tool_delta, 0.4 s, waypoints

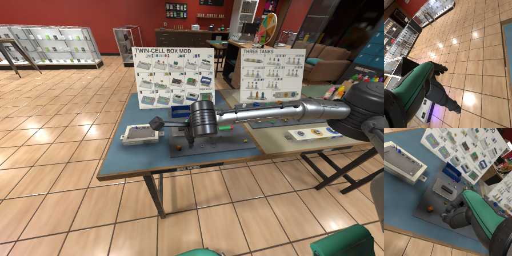R 7 349 319, 0 100 4, -6 -4 100, 0, tips 15 35 124, 17 52 126, 7 44 68, -10 41 61, -22 40 55. L -453 91 222, 0 100 0, 73 0 -69, 96, tips 15 12 123, 21 -106 124, 4 -106 125, -13 -107 122, -28 -104 102. Base. Head -15 33. Camera 389, 2 66 75, 100 -4 0

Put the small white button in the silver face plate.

R642570475500501492500t501506499i500498499m500500500r500500500l500500500 L500499500 B500500500
